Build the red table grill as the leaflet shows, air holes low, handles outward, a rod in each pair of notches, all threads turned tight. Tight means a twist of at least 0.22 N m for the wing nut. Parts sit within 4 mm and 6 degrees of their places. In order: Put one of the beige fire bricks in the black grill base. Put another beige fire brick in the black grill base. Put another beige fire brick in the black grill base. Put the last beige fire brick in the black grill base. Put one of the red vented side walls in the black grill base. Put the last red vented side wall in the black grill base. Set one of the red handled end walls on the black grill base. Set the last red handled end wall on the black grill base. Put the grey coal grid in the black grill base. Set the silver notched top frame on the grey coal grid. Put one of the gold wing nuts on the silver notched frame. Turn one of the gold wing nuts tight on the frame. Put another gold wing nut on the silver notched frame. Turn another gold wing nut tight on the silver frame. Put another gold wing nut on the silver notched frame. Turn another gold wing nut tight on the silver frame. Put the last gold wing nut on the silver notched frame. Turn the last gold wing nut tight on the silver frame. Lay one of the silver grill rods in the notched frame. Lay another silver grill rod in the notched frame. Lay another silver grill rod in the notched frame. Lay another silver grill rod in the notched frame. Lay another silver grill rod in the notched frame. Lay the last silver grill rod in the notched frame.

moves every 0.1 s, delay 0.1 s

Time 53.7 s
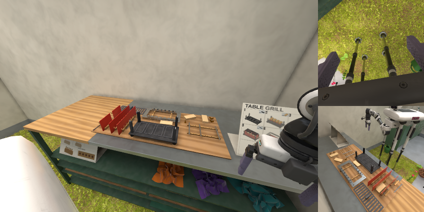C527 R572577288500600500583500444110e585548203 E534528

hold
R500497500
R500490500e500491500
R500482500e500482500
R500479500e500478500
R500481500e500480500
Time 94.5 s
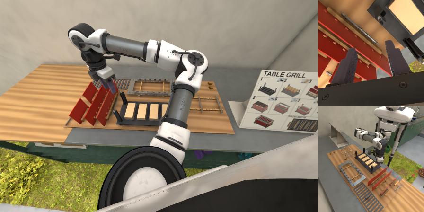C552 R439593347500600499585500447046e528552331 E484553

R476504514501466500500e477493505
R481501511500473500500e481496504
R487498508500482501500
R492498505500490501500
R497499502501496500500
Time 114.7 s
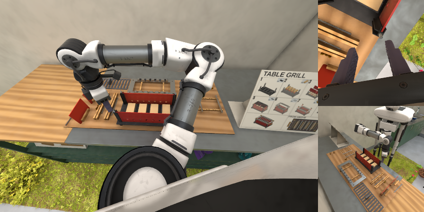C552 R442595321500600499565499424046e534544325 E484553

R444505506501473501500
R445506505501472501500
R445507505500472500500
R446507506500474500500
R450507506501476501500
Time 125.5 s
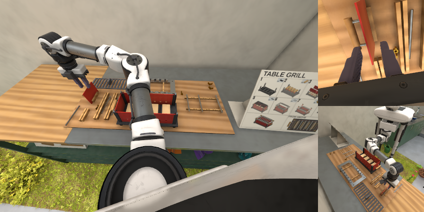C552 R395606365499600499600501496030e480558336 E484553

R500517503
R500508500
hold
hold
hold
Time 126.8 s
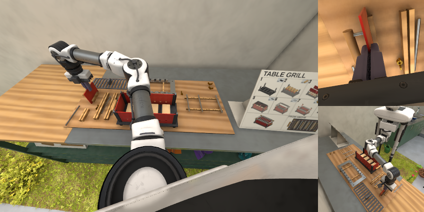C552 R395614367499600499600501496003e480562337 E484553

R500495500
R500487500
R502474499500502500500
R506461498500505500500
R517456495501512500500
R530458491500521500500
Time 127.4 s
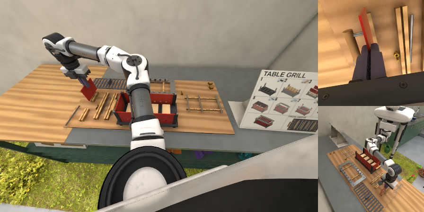C552 R396604367499600499600501492003e481557336 E484553

R540465489500528500500
R544471488500532501500
R546477487499533500500
R548480487499534500500
R548483486499534500500
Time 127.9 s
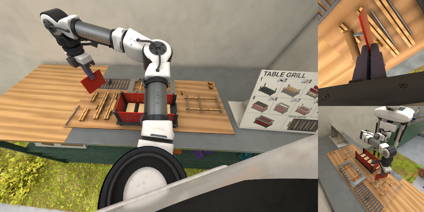C552 R417586361499600500583501444003e502545334 E484553

R549486486499534500500
R549487486500535500500
R549488486500535500500e546490480
R549489486499535500500e544498481
R549491486499535500500
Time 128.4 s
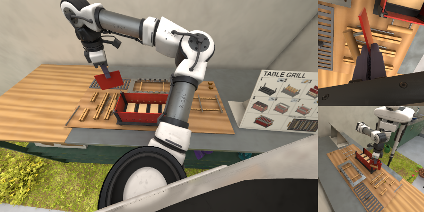C552 R443579353499600500533501405003e528538325 E484553

R549493487499535500500
R549493486499535500500
R549493486499535500500e539504471
R550494486500535500500e538508470
R550496486500535499500
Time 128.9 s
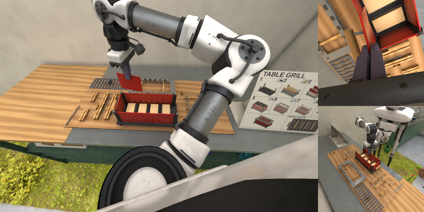C552 R470575346499600500468499405003e551536310 E484553

R550496485499535499500
R549497486499535500500e531504460
R549499486500536500500e530513463
R550501486500536500500
R550502486500535500500
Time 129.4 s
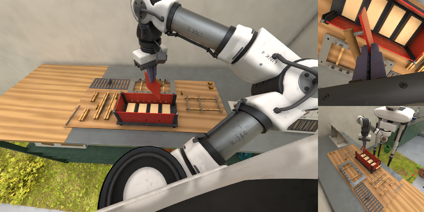C552 R496573338499600500416499445003e569538289 E484553

R547504487499533500500
R542507488499529500500
R532511491500522500500
R518513495500513499500
R508510498500506499500
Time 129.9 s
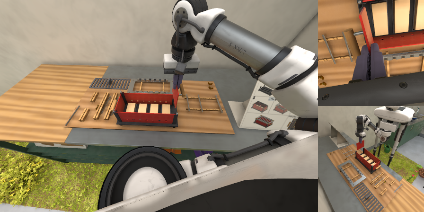C552 R520577332498600500400498499003e578540266 E484553

hold
R501500500
R500499500500500500500
hold
R500501499501500500500
R500504498504500500500
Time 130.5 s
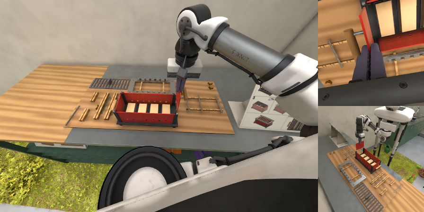C552 R522580331499600500400499505003e579541264 E484553

R500506497506500499500
R500505497505499499500
R500506498504499500500
R500508498
R500506498
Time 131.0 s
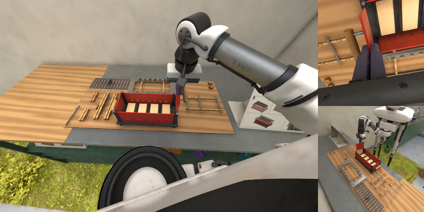C552 R522583330500600508400499504003e581543260 E484553

R500503498
R500502499497500500500
R500504502492500500500
R500506503491500500500
R500507502
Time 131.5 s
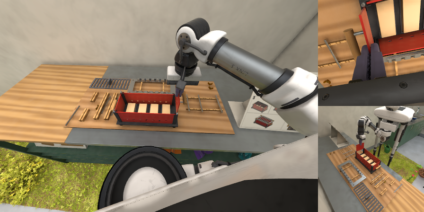C552 R522586330499600505400499504003e581544261 E484553

R500506500
hold
hold
hold
R500508500
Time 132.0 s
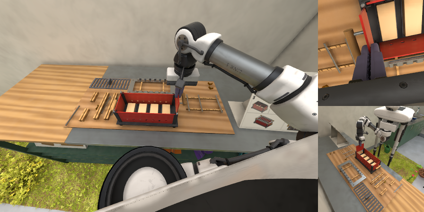C552 R522588331499600501400499504003e580544263 E484553

R500517500
R500525500
R500530500
R500528500
R500522499
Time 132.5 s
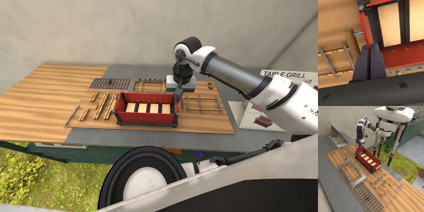C552 R522599331499600500400499504003e582549264 E484553

R500515499
R500510499
R500505499
hold
hold
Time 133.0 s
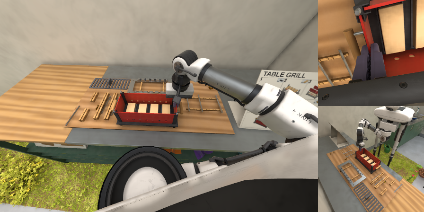C552 R522606331499600500400499504003e583552264 E484553

R500499500
hold
hold
hold
R500500500500500500512
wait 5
R500497500
R500490500
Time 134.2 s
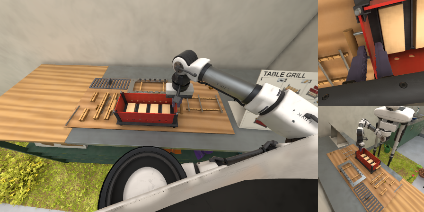C552 R522606331499600500400499504015e583552264 E484553

R495482502
R484477510
R471479519500500500535
R459488528
R451497533
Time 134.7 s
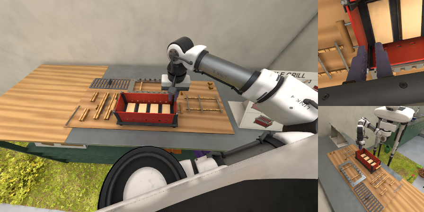C552 R515597336499600500400499504015e579546272 E484553

R448502535500501500500e470496560
R448504535e469511561
R448506534e466513557
R448508534e461505550
R448508534
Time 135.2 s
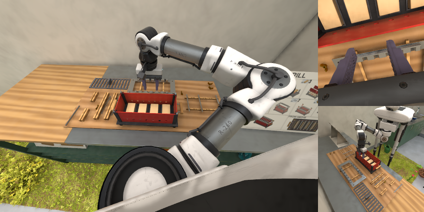C552 R488598354499600500400499505050e562546303 E484553

R449508534
R449509534
R449509535
R450510535
R450510534500501501500
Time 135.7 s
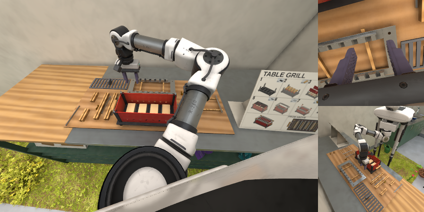C552 R459602372499600499400499505050e536547325 E484553

R449510534
R449511534
R450512534
R452511533
R454510532
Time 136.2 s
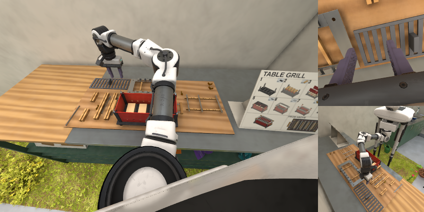C552 R432607391498600498400498506050e504554337 E484553

R461509527
R473507519
R484504512
R494502506
hold
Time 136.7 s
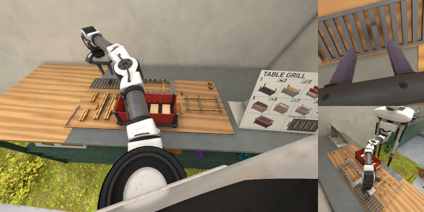C552 R413611403498600499400498506050e472561335 E484553

hold
R500500501
hold
hold
R499511499500500500482
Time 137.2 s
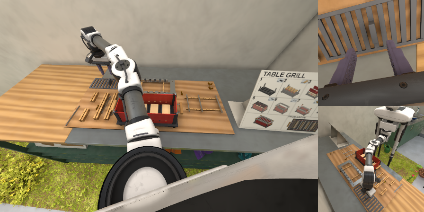C552 R413611403498600499400498506050e471561335 E484553

R497522497
R495531496
R495535497
R498529498
R499520499
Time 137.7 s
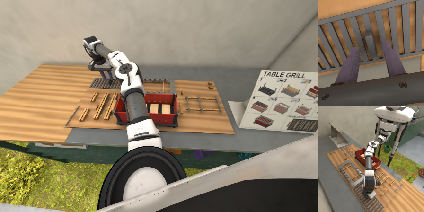C552 R411623402498600499400498506032e473566336 E484553

R500509500
hold
R500500500
hold
R500500500500500500468
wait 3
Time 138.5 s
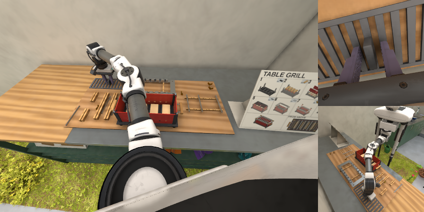C552 R411629402498600499400498506032e474569336 E484553

hold
hold
hold
R500500500500500500500
R500499500
R500492500
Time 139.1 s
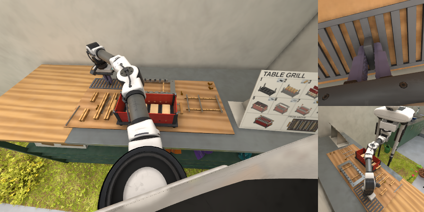C552 R411628402499600499400499506012e473569336 E484553

R500481499
R503465497
R508451492
R519449482
R530455473
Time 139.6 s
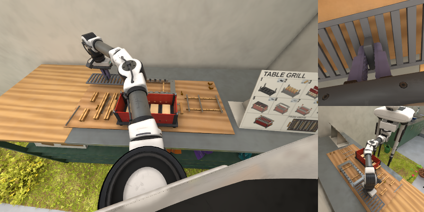C553 R413614399498600500400499506012e477562336 E484553

R538462466e563469497
R541467463e561471492
R542471461e559475488
R542474461e556478484
R543477460e554480480
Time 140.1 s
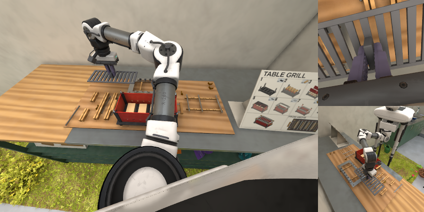C553 R435597380499600500400499506012e509547334 E484553

R543479459e552491480
R544481458e552501480
R545483458
R545485459
R545488458
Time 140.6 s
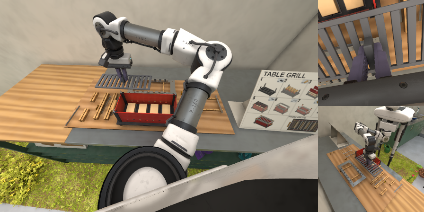C553 R459588357499600500400499506012e538542322 E484553

R545492458500499500500
R545496459
R541502462
R534508468499500500500e532515469
R520513481e520515482
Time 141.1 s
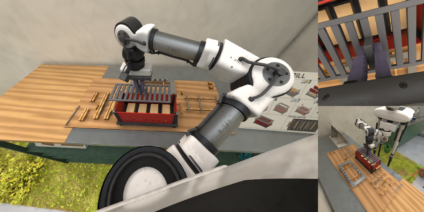C552 R482588336499600500400499505012e562543302 E484553

R509513492
R502507498
R500500499
hold
hold
R501503501
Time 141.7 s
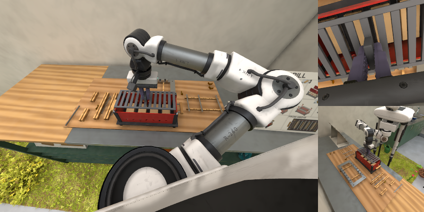C552 R486593332499600500400499505012e568547297 E484553

R501508501
R501511500
R500511500
R500510500
R500508499
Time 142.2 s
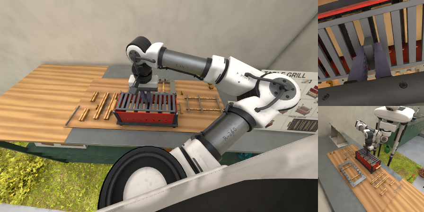C552 R486599333499600500400499505012e569550297 E484553

R500504499
hold
hold
hold
hold
R500504500
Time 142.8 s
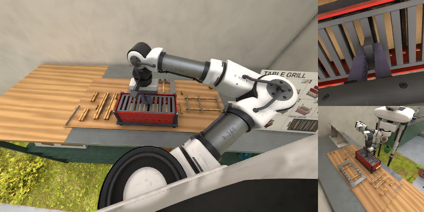C553 R486602333499600500400499505012e569551298 E484553

R500512500
R500519500
R500523500
R501521499
R501515499
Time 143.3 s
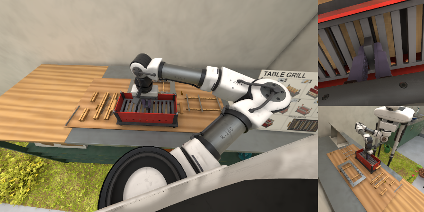C553 R486612333499600500400499505012e570555298 E484553

R500510500
R499506500
hold
R500501499
hold
hold
R500497500
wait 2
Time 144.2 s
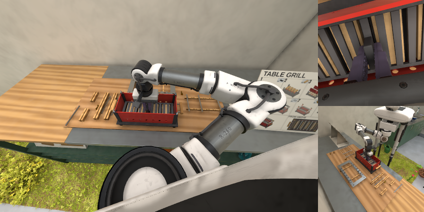C552 R486616333499600500400499505012e570557299 E484553

hold
R500500500500500500512
hold
hold
hold
R500497500
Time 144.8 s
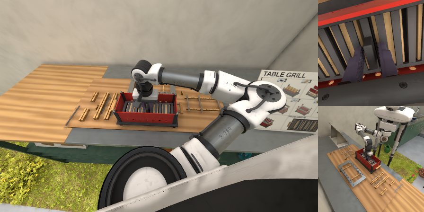C552 R486616333499600500400499505024e570557299 E484553

R500489499
R500479502500498500540
R501466508500493500540
R501462519500485500528
R501472533500474500500
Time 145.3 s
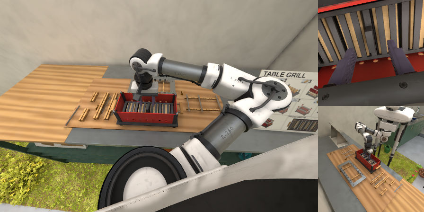C552 R486605336499600500400499497059e569553299 E484553

R502485544500465500500
R503495548500462500500
R503501549500462500500e484503520
R502505549500462500500e482498519
R502508548501462500500e482506520
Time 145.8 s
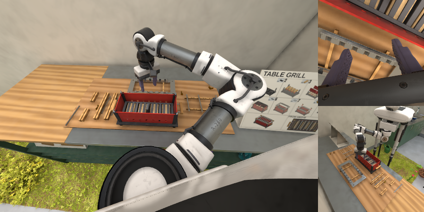C552 R487599360499600499423498437066e562555308 E484553

R503511548501461500500e481514522
R503513547501462500500
R503516544501465500500
R502517537501471499500
R501517526501480499500
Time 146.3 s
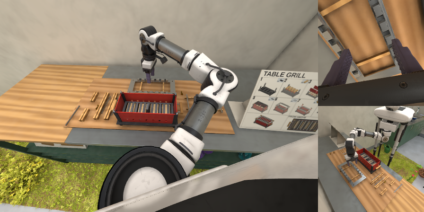C552 R488606385499600499480499402066e551561320 E484553

R501513515501489500500
R501507506
R500503501501499500500
R500501500
hold
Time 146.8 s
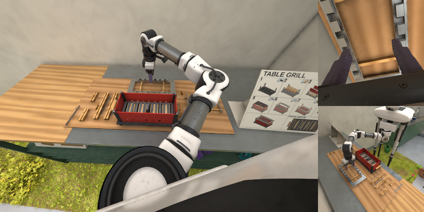C552 R488610390499600500495500400066e548564323 E484553

R500504500500500500503
R500515500
R500527500
R500537500
R500539500
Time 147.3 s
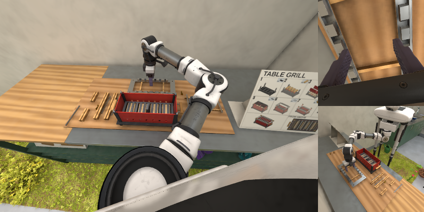C552 R488618390499600500495500400069e548567323 E484553

R500530500
R500519500
hold
R500502500
hold
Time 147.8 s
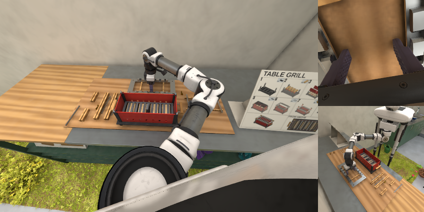C552 R488630390499600500495500400069e549574323 E484553

hold
R500500500500500500531
R500501500
hold
R500501500
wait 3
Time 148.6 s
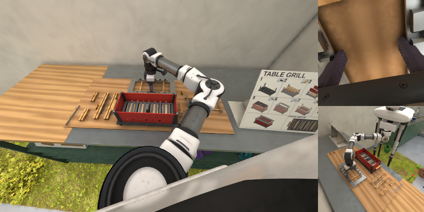C552 R488630390499600500495500400083e549574323 E484553

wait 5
R500492500
R500481500
R500462497
R499448492
R499442482
R498443472e511476488
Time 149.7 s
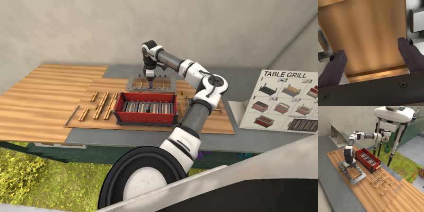C553 R488618388499600500495500400083e549567322 E484553

R498448461e515471482
R498455453e517463476
R498464446e519469473
R497473442500500500500
R497482439
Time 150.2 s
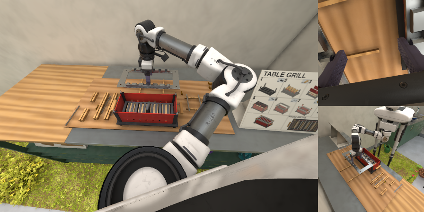C553 R488595367499600500495500400083e558552311 E484553

R498490439
R498500444
R498508453
R499512470
R499512485
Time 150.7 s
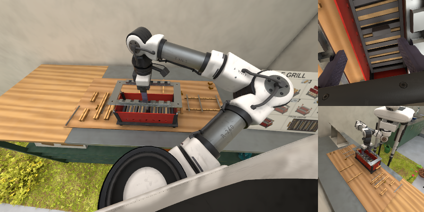C552 R486594336500600500495500400083e568550299 E484553

R499506495
hold
hold
hold
hold
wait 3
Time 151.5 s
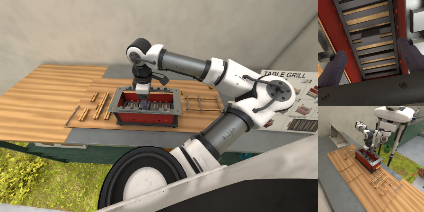C553 R486599333499600500495500400083e569552298 E484553

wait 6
R500500500
R500503500
R500504499
R500503499
R501502499
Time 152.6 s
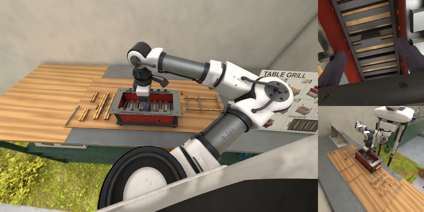C553 R486602332499600500495499400083e569553298 E484553

R500502500
R500502500
R500502499
hold
R500501499
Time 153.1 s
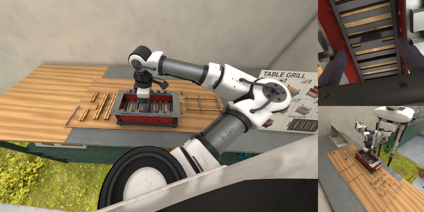C552 R486604333499600499495499400083e569554299 E484553

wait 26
R500501499500500499490
R500501499500500499490
R500501499500500500490
hold
hold
R501501500500500500497
R500499500
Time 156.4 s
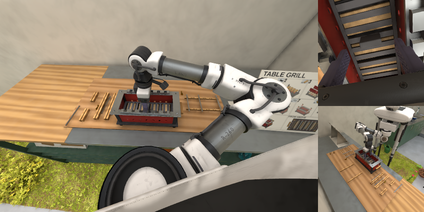C552 R486605333499600500495499400070e569554299 E484553

R500491500
R501481501
R506469504500504500500
R513462510500509500470
R525468520500518500500
